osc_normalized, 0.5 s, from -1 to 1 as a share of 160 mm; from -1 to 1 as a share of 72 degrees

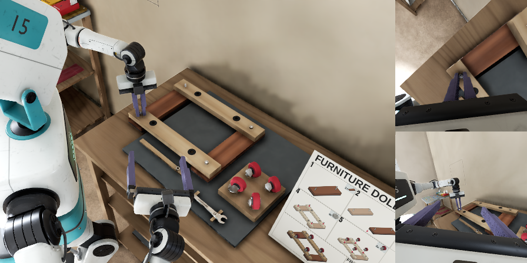R 353 -68 255, 15 99 -7, 94 -16 -29, 128. L 372 332 58, 0 0 -100, 100 -4 0, 12. Base. Camera 247 -741 1076, 21 65 -73, 95 -30 1

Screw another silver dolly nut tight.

[0.000, 0.000, 0.000, 0.000, 0.000, 0.000, -1.00, 0.000, 0.000, 0.000, -0.003, 0.000, -0.468, 0.87, 0.000, 0.000, 0.000]
